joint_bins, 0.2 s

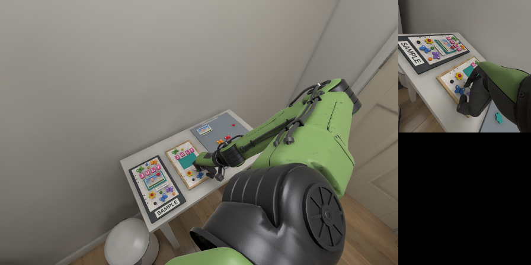R joints -56 84 123 -30 83, 303 -350 41, -5 3 -100, 100 6 -5, 12, tips 18 28 107, 17 66 108, 7 44 74, -10 40 66. Torso joints 752. Base. Head -51 48. Camera 99 -62 698, 42 -52 -75, -78 -63 0

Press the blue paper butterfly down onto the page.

128 127 128 128 127 32 128 128 128 128 128 128 128 128 128 128 128 128 122 128 128 128 128 128
